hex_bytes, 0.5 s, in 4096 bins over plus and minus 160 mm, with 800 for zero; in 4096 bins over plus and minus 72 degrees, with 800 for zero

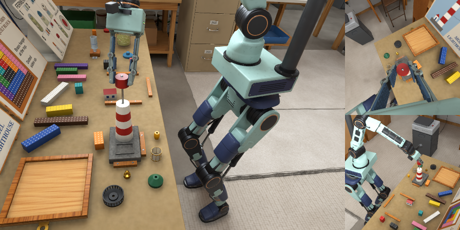R -109 385 619, -4 87 -49, -100 -1 7, 38. Camera 644, 6 64 77, 100 -9 0

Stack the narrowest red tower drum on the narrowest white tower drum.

68E809A8A800800800CB5
